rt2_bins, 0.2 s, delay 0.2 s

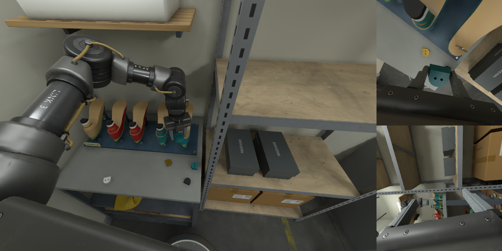R 75 -215 -25, 99 9 10, 11 -11 -99, 110. L 543 167 205, -1 0 -100, 53 -85 -1, 51. Base. Camera 128 19 743, 67 16 -73, 23 -97 0

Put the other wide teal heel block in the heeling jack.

0 128 128 128 128 128 128 0 145 126 127 128 128 111 144 128 128 128
